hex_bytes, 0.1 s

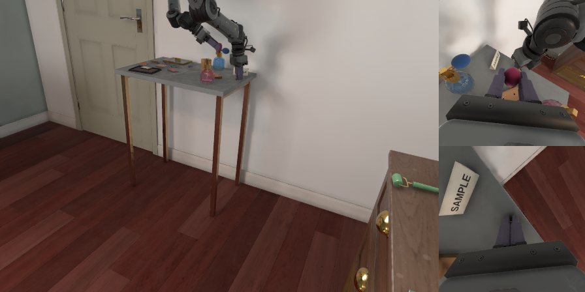R 135 430 1655, 14 98 11, 59 0 -81, 6. L 10 286 1698, 82 58 -2, -3 0 -100, 32. Base. Camera 1245, 3 46 89, 100 -6 0

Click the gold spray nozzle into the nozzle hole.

8237FB778800800800FE9800800800800800800C31800800800
